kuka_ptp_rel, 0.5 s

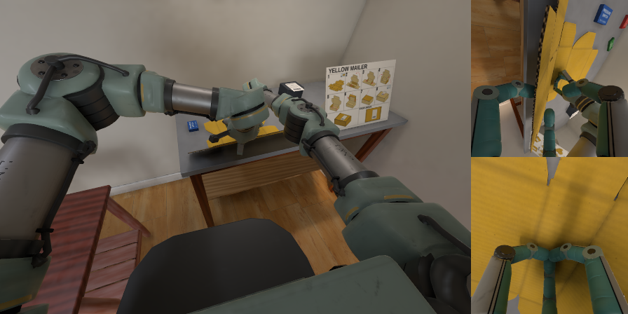R joints 85 14 -90 31 -120 92 -4, 710 -219 1, 14 1 -99, -98 11 -14, 0, tips 0 -9 131, 6 4 130, -5 3 130. L joints 107 -3 -99 99 -142 94 120, 520 -135 153, 60 -12 -79, 62 69 36, 43, tips 0 30 133, 25 -14 131, -26 -15 133. Torso joints 270. Base. Camera 101 -18 505, 67 -15 -73, -22 -97 0

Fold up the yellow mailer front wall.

R: PTP_REL {A1 4.64, A2 8.05, A3 -2.52, A4 17.84, A5 -0.40, A6 7.18, A7 2.95}
R: GRIP(11.7)
R: SET_thumb({thumb_x 0.0, thumb_y 17.4, thumb_z -13.5})
R: SET_index({index_x -20.6, index_y -11.3, index_z -21.1})
R: SET_middle({middle_x 20.0, middle_y -13.1, middle_z -22.0})
L: PTP_REL {A1 -9.66, A2 -4.21, A3 -9.06, A4 5.16, A5 -13.03, A6 1.31, A7 12.72}
L: GRIP(43.6)
L: SET_index({index_x 2.1, index_y -1.0, index_z 1.5})
